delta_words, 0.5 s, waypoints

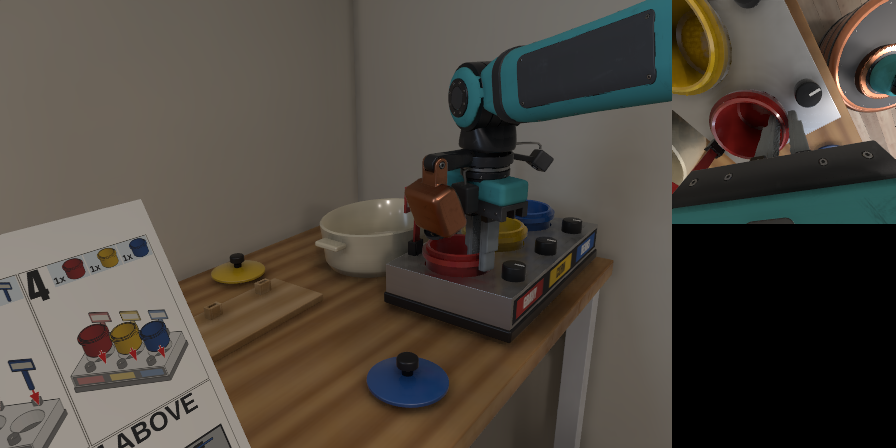R 191 288 687, 0 100 1, 49 1 -87, 13. Camera 380, -1 31 95, 100 4 0

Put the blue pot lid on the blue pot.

R left 2 up 19 near 2 tipaway 0 open 11
